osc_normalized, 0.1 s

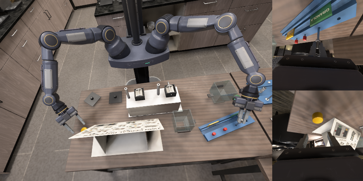R 605 -411 85, 55 45 -71, -64 77 0, 66. L 666 503 92, 65 -24 -72, 40 91 6, 9. Base. Camera 896 22 832, -56 -7 -83, 6 99 -13

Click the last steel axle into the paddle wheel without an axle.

[0.000, 0.000, 0.000, 0.000, 0.000, 0.000, -0.21, -0.001, -0.001, 0.025, 0.000, 0.000, 0.000, 1.00, 0.000, 0.000, 0.000]
